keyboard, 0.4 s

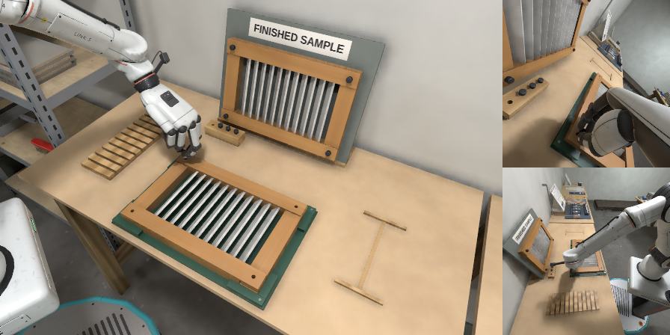R -196 656 722, -7 100 -5, 86 3 -50, 4, tips 21 55 176, 34 79 178, 8 81 177, -14 60 79, -31 59 72. Base. Camera 736, 0 71 70, 100 0 0

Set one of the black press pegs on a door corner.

> f2 s1 x4 thumb 0 -4 1 index 0 2 1 middle 0 2 1
